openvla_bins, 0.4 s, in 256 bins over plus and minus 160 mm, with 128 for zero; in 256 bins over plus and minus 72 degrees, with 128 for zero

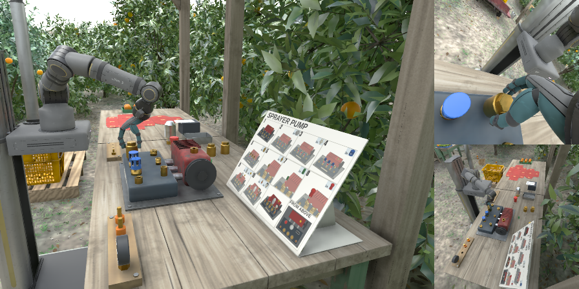R -317 3 1061, 7 97 23, -95 -1 32, 52, tips 13 7 105, 20 71 106, 5 72 106. Base. Camera 412, 3 -96 -27

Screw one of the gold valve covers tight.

128 128 128 128 128 128 150 128 131 128 128 124 128 128 123 128 128 128 128
